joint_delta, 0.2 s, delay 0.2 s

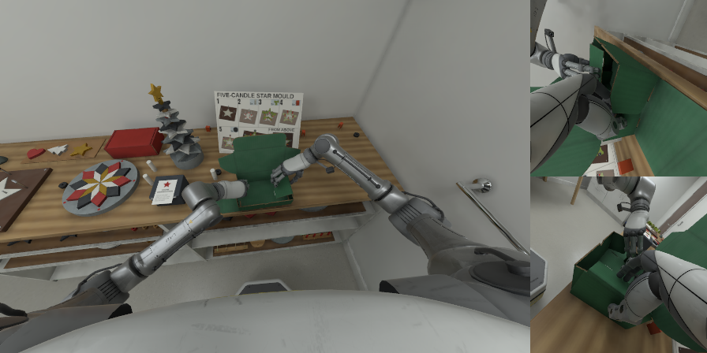R joints 29 37 -32 101 83 -76 -55, 550 -132 62, 0 14 -99, -12 98 14, 58, tips 15 28 133, 25 101 134, 7 103 133, -11 96 131. L joints 11 30 -45 118 21 -48 -49, 549 78 48, 69 1 -72, 1 100 3, 0, tips 18 -45 132, 24 -59 135, 6 -58 134, -11 -55 131. Torso joints 842. Base. Head -4 53. Camera 122 -5 693, 60 -5 -80, -8 -100 0

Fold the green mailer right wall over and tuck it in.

R514494452497431485539486t499500500i499489501m500494502r500498501 L502500500502501496501500t495474487i497521490m500505497r500504498 T498 B500500500 E501500
